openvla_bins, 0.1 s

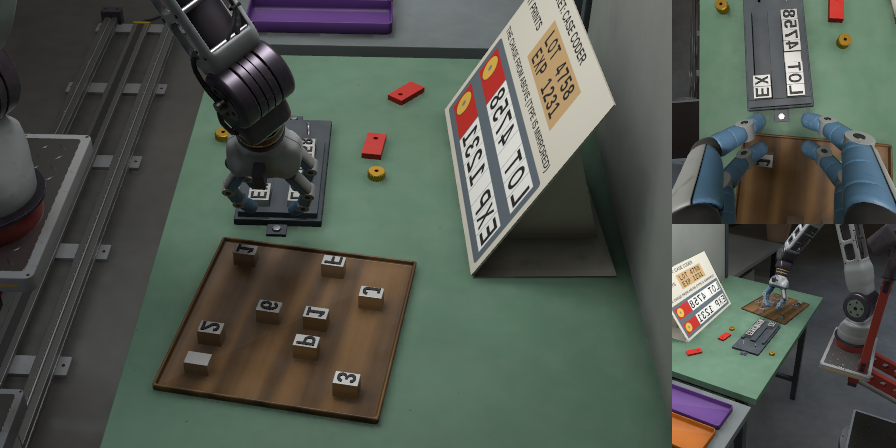R -82 -40 1443, 6 47 88, 99 5 -9, 38, tips 18 -27 146, 18 27 146, -18 28 147, -18 -28 146. Camera 927, -1 -80 -60

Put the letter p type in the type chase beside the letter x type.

133 138 114 128 130 129 77 128 128 128 128 128 128 128 128 128 128 128 128
